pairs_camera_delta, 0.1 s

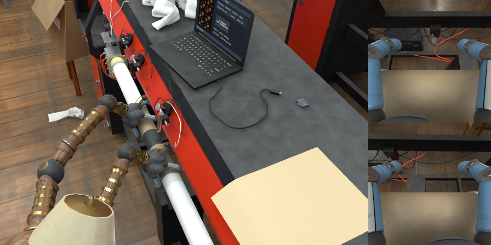R -47 220 1795, 67 33 66, -20 94 -27, 160, tips 0 -90 179, 89 0 179, 0 90 179, -89 0 179. L -170 2 2016, 65 33 68, 73 -2 -69, 160, tips 0 90 179, 89 0 179, 0 -90 179, -89 0 179. Camera 2295, 1 -72 -70

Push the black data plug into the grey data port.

R: position x=+0 y=+0 z=+0 grip=+1 thumb thumb_x=+0 thumb_y=+0 thumb_z=+0 index index_x=+0 index_y=+0 index_z=+0 middle middle_x=+0 middle_y=+0 middle_z=+0 ring ring_x=+0 ring_y=+0 ring_z=+0 | L: position x=-10 y=-5 z=-10 grip=+1 thumb thumb_x=+0 thumb_y=+0 thumb_z=+0 index index_x=+0 index_y=+0 index_z=+0 middle middle_x=+0 middle_y=-1 middle_z=+0 ring ring_x=+0 ring_y=+0 ring_z=+0
